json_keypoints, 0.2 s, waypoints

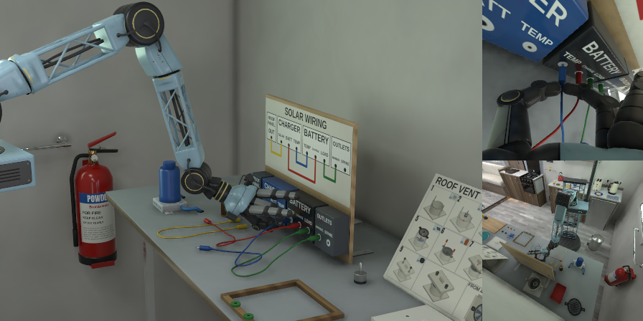R 849 -234 57, 65 -57 -49, -17 -75 64, 1, tips 0 -15 158, 30 125 157, 0 10 160, -30 125 157. Camera -490 -1793 780, 59 77 -25, 79 -61 0
{"arm": {"points": [770.5, -165.6, 116.0, 850.7, -226.4, 49.8, 847.2, -242.3, 63.5], "thumb": [0.0, -14.7, 157.9], "index": [30.3, 125.0, 156.6], "middle": [0.0, 9.8, 160.2], "ring": [-30.3, 124.8, 156.9]}}

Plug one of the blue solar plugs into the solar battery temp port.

{"arm": {"points": [780.0, -167.8, 116.7, 860.3, -229.1, 51.2, 856.9, -244.0, 64.1], "thumb": [0.0, -7.7, 152.9], "index": [30.3, 119.0, 161.7], "middle": [0.0, -3.7, 152.1], "ring": [-30.3, 119.2, 161.9]}}
